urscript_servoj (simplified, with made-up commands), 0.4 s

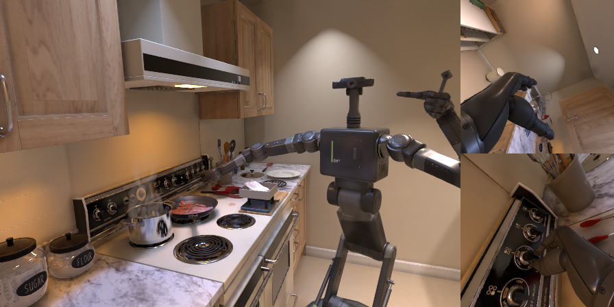R joints 52 72 -78 44 -164 67 23, 321 -906 125, 42 -89 -18, -90 -40 -17, 0, tips 14 37 124, 17 51 125, 6 45 62, -10 43 56, -22 41 51. L joints 46 63 18 132 50 -82 131, 395 371 578, 83 -53 17, -55 -83 11, 96, tips 15 12 123, 21 -106 124, 4 -106 125, -13 -107 122, -28 -104 102. Torso joints 393. Base. Camera 1388 647 567, -65 -74 -16, -74 67 -4
right: servoj([0.9042, 1.2528, -1.3532, 0.7689, -2.8688, 1.1701, 0.4005])
right: rq_move(255)
right: set_thumb([0.014, 0.037, 0.124])
right: set_index([0.017, 0.051, 0.125])
right: set_middle([0.006, 0.045, 0.062])
right: set_ring([-0.010, 0.043, 0.056])
right: set_little([-0.022, 0.041, 0.051])
left: servoj([0.8102, 1.0919, 0.3122, 2.3006, 0.8744, -1.4281, 2.2892])
left: rq_move(0)
left: set_thumb([0.015, 0.012, 0.123])
left: set_index([0.021, -0.106, 0.124])
left: set_middle([0.004, -0.106, 0.125])
left: set_ring([-0.013, -0.107, 0.122])
left: set_little([-0.028, -0.104, 0.102])
set_torso([0.393])
set_base([0.000, 0.000, 0.0000])

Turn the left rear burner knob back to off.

right: servoj([0.9027, 1.2545, -1.3538, 0.7710, -2.8675, 1.1701, 0.4012])
right: rq_move(254)
right: set_thumb([0.020, 0.068, 0.110])
right: set_index([0.021, 0.028, 0.114])
right: set_middle([0.006, 0.044, 0.063])
right: set_ring([-0.011, 0.042, 0.056])
left: servoj([0.8112, 1.0926, 0.3121, 2.3014, 0.8750, -1.4291, 2.2900])
